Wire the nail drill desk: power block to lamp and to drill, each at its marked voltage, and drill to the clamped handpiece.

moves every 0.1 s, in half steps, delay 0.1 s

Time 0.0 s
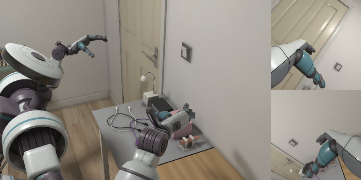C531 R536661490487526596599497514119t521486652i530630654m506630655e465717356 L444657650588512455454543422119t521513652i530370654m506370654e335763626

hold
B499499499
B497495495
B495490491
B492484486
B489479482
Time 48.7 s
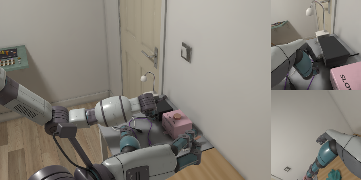C531 R513590367521526594598497479119t521486652i530630654m506630655e395641268 L521738578530594517547501412000t524456634i527432636m509446592e405700524

Lt504473484i505524483
Lm500500496
Lm500500496
Lm500500496
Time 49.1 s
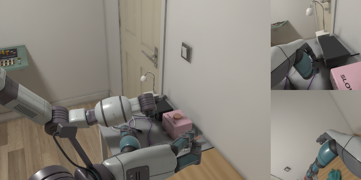C531 R513590367521526594598497479119t521486652i530630654m506630655e395641268 L521738578530594517547501412000t524454633i528434634m509446588e405700524

Lm500500496
Lm500500496
hold
Lm500500497
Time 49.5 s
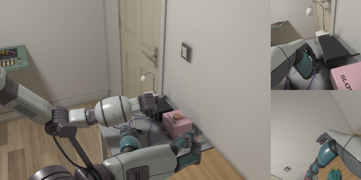C531 R513590367521526594598497479119t521486652i530630654m506630655e395641268 L521738578530594517548501412000t524454633i528434634m509446582e405700524

hold
Lm500499498
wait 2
L504498501
L509498501500498500500
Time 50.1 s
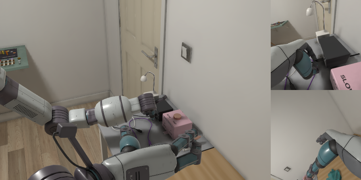C531 R513590367521526594598497479119t521486652i530630654m506630655e395641268 L521738578530594517548501412000t524454633i528434634m509445580e405700524

L511498502
L514498503
L518498502
L520498503500500500500
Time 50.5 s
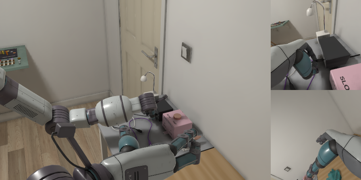C531 R512590367521526594598497479119t521486652i530630654m506630655e395641268 L521738579529594517549501413000t522453633i528434633m509445580e406699523

L523500505
L527500505500500500500
L529500504500500500500
L532500506500500500500
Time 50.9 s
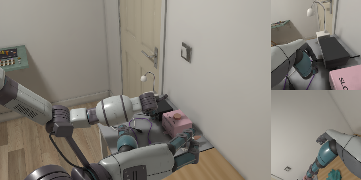C531 R512590367521526594598497479119t521486652i530630654m506630655e395641268 L521737579530594518550501414000t521452633i528434634m509445580e407699523

L536502506
L539502507
hold
L536502506
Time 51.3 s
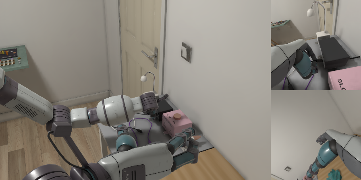C531 R511589367521526594598497479119t521486652i530630654m506630655e395641268 L522737579530594519551501414000t521451632i528433633m509445580e409698523

L536498504
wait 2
L537498502
L540498498
L541498496
L541498496
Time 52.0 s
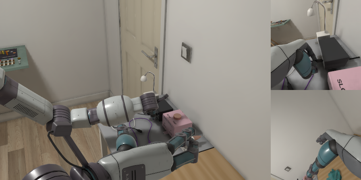C531 R511589367521526594598496479119t521486652i530630654m506630655e395641268 L522737579530593519552500415000t521450632i528432633m509445580e409698522

L541498496
L542498498
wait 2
L529500498499508504500
L516500496499510504500
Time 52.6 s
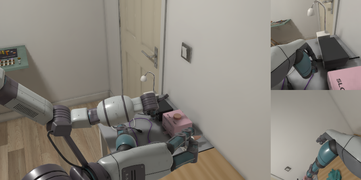C531 R511589367521526594598497479119t521486652i530630654m506630655e395641268 L522737579531593519552500415000t521449632i528431633m509445580e409698522

L507500495499510504500
L502500495
hold
L513498493
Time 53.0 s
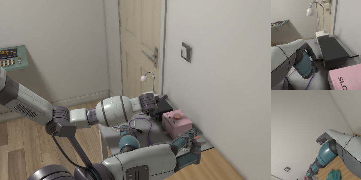C531 R513590367521526594598497479119t521486652i530630654m506630655e395641268 L522738579531593518549501413000t522450632i528432633m509445580e406699523

L517498494
L520498495
L522498496500500500500
L524498496
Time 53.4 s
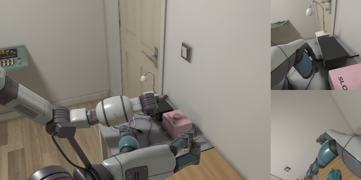C531 R512590367521526594598497479119t521486652i530630654m506630655e395641268 L522738579530594518549501413000t522450632i528432633m509445580e407699523

L527498497
L531498497499502503500
L533496499
L538496499
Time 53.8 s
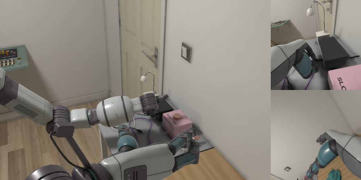C531 R512590367521526594598497479119t521486652i530630654m506630655e395641268 L522738579530594518551501414000t521450632i528432633m509445580e409698522

L540496498501502502500
L544496499
hold
hold
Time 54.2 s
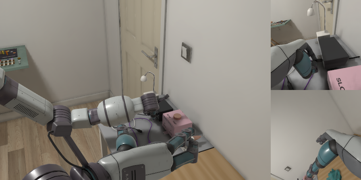C531 R511589367521526594598497479119t521486652i530630654m506630655e395641268 L522738579530594519553501415000t521449632i528431633m509445580e410698522

hold
hold
L544498499499498503500
L544498499499490503500
L544498499499486503500
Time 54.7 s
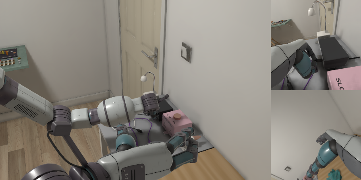C531 R511589367521526594598496479119t521486652i530630654m506630655e395641268 L523738579530593520556500417000t521449632i528431633m509445580e412697520

L543498502499486504500
L543498502499492504500
hold
hold
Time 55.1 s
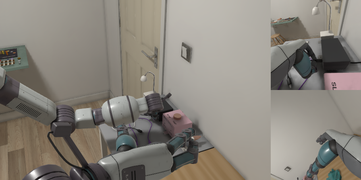C531 R511589367521526594598497479119t521486652i530630654m506630655e395641268 L523738579528593523564500423000t520448632i527430633m509445580e415695518

L547498500499504504500
L550498497499502504500
L551500501
L551502505499502504500
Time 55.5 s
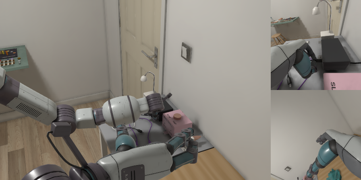C531 R511589367521526594598497479119t521486652i530630654m506630655e395641268 L523738578527593524565500424000t519447631i527429633m509445580e417694518

L509510501501500502500
hold
hold
hold
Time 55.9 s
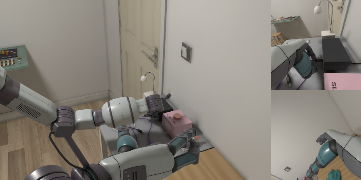C531 R513590367521526594598497479119t521486652i530630654m506630655e395641268 L523739578527593524566500425000t520448631i528431634m509445580e416696518

hold
hold
L514496497499502503500t507481488m500499499
L512496498t507485491i504521489m500500501
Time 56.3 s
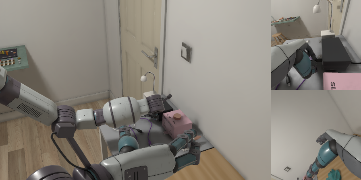C531 R512590367521526594598497479119t521486652i530630654m506630655e395641268 L523739578527593524566500425000t521449631i528431634m509445580e416695518

Lt505499498i501506496m500501507
Lt503512502i499491501m500500507
Lt502515503i498487501m500501510
L509494497t504516503i498487502m500500507
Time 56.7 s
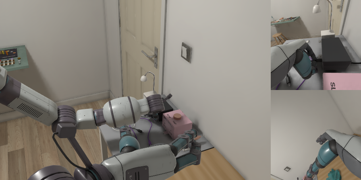C531 R513590367521526594598497479119t521486652i530630654m506630655e395641268 L523739578527593524566500425000t522454631i527427634m509445586e416695518

L499482496i498491501m500500506
L488466491500504500500t501502500i499497500
L473448484500512500500i500501500
L458446477499524503500
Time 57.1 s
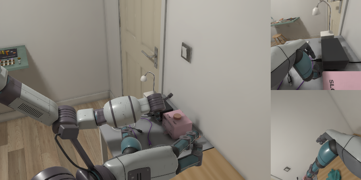C531 R513591367521526594598497479119t521486652i530630654m506630655e395641268 L523736577527593523565500424015t525467634i525416635m509445592e415696518

L442466474498548505500i500502500e396546542
L432488471496570506500e360548561
L425502469496582508500e344540569
L427500469496584506500e347520572
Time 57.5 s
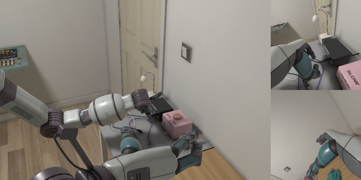C531 R513591367521526594598497479119t521486652i530630654m506630655e395641268 L512729572530595513538501407013t524465633i526418635m509445593e395704525

L429502468496584506500e354502578
L435506468496580506500e368486577
L455524469496564506500e402484558
L480538473495544504500e440488534
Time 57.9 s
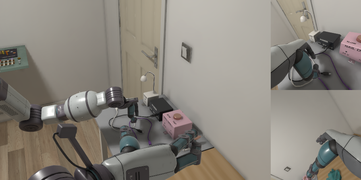C531 R513590367521526594598497479119t521486652i530630654m506630655e395641268 L496730563526596492474499403013t524465633i526419635m509445593e361705543

L498544482496524501500
L507536489
L507520495497502499500
hold
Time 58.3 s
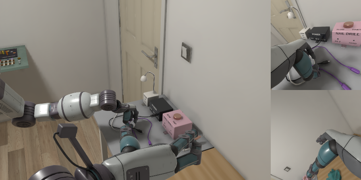C531 R513590367521526594598497479119t521486652i530630654m506630655e395641268 L495738560523596487460497409013t524465633i526419635m509445593e358705544

hold
hold
L500500500
hold
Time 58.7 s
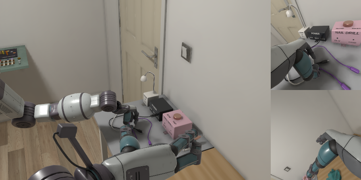C531 R513590367521526594598497479119t521486652i530630654m506630655e395641268 L496739560523596486460497409013t524465633i526419635m509445593e358705544

L507502495
L518508491502502499500
L527514486502504499500
L529520485502506499500
L524522489
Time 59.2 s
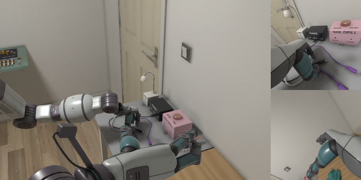C531 R513590367521526594598497479119t521486652i530630654m506630655e395641268 L499740558523596486458497409013t524465633i526419635m509445593e360706543

L513522493
L506516498499500498500
L502512499
L500510500
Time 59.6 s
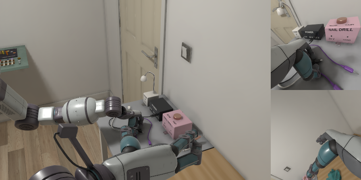C531 R513590367521526594598497479119t521486652i530630654m506630655e395641268 L502745556523596486457498410013t524465633i526419635m509445593e362706541

hold
Lt500499499i500502499
Lt500497499i500504499m500500497
Lt500495498i501506498m500501496
